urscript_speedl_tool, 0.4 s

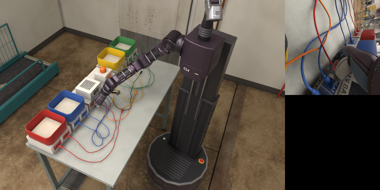R -259 1231 1155, -41 82 41, -41 24 -88, 1, tips 15 29 90, 16 47 92, 6 38 54, -9 36 47, -18 35 43. Base. Camera 1262, 3 70 71, 100 -4 0

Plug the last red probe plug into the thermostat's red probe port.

speedl(in_tool([-0.016, -0.003, 0.013, 0.00, 0.00, 0.00]), a=5)
rq_move(255)
set_thumb([0.000, 0.003, -0.002])
set_index([0.003, -0.002, -0.002])
set_middle([0.000, 0.000, -0.003])
set_ring([0.000, 0.000, 0.000])
set_little([0.000, 0.000, 0.000])
set_base([0.000, 0.000, 0.000])
